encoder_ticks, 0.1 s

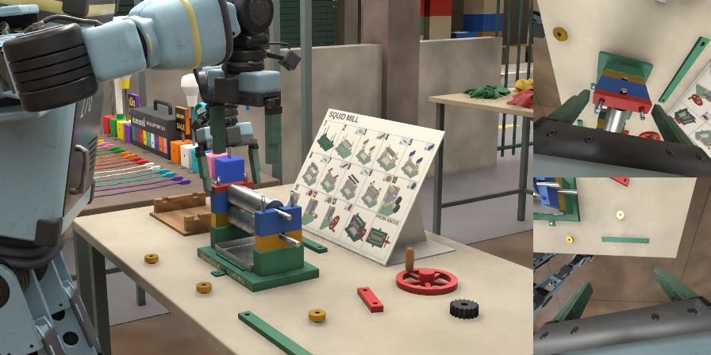R joints 106 69 -82 113 -83 101 1, 397 -358 315, -1 0 -100, 70 -71 0, 106. L joints 109 34 -116 125 74 -57 34, 360 85 161, 13 -22 -97, 87 49 1, 106. Torso joints 503. Base. Camera 421 -1522 544, 1 97 -23, 100 -1 -2
3255,2828,1113,3336,1102,3198,2059,106,3292,2439,734,3475,2888,1403,2440,106,503,0,0,2048

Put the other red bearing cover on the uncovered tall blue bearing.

3254,2825,1113,3334,1100,3196,2059,110,3293,2439,734,3476,2891,1403,2439,106,503,0,0,2048
